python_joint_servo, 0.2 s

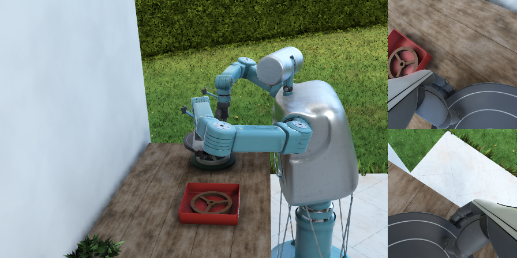R joints 127 46 -96 127 -73 83 0, 435 -119 103, 12 67 -74, -12 -73 -68, 20, tips 15 30 123, 24 65 125, 6 64 125. L joints 121 39 -92 113 106 -87 155, 470 90 104, -11 -67 -74, -12 -73 68, 19, tips 15 -31 123, 24 -66 125, 6 -64 125. Torso joints 160. Base. Camera 208 1507 800, 19 -90 -38, -98 -18 -6
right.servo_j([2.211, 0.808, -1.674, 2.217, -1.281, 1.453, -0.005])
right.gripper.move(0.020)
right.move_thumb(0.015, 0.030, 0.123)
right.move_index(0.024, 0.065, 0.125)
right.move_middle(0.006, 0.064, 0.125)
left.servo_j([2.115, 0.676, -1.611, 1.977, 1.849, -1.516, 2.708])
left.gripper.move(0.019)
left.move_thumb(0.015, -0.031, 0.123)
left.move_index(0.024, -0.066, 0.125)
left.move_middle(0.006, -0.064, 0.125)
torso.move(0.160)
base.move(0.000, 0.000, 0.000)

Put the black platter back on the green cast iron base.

right.servo_j([2.194, 0.803, -1.686, 2.232, -1.300, 1.448, 0.013])
right.gripper.move(0.004)
right.move_thumb(0.017, 0.052, 0.116)
right.move_index(0.022, 0.053, 0.121)
right.move_middle(0.005, 0.053, 0.120)
left.servo_j([2.097, 0.679, -1.622, 1.991, 1.828, -1.507, 2.711])
left.gripper.move(0.004)
left.move_thumb(0.018, -0.052, 0.115)
left.move_index(0.022, -0.055, 0.122)
left.move_middle(0.005, -0.053, 0.120)
